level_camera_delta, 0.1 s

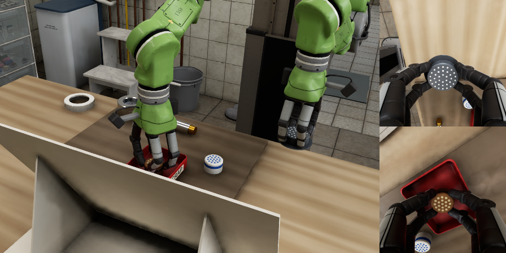R -55 483 668, 0 100 0, -57 0 82, 18, tips 19 -17 145, 18 17 145, -18 16 145, -18 -17 145. L 240 420 701, 0 100 0, -51 0 -86, 36, tips 19 26 146, 18 -26 146, -18 -26 146, -18 26 146. Base. Camera 1383, 2 51 86, 100 -4 0

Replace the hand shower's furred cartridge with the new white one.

R500501500500499500502t500499500i500501500m500501500r500499500 L500500500500500500485t499492498i502511497m502511497r502489497
